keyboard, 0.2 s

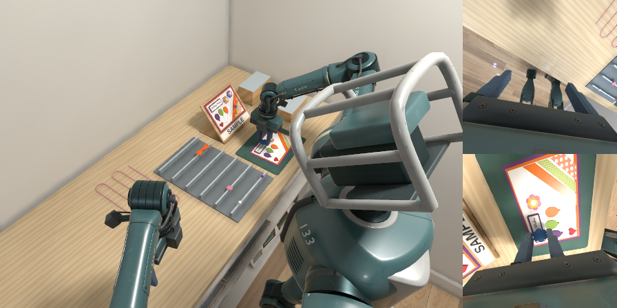R 143 878 941, -1 100 -3, 83 -1 -56, 28. L -132 691 363, 0 100 0, 29 0 96, 110. Base. Camera 920, 2 71 70, 100 -2 0

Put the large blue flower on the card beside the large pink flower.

R> d20 f5 w38 q1 x4
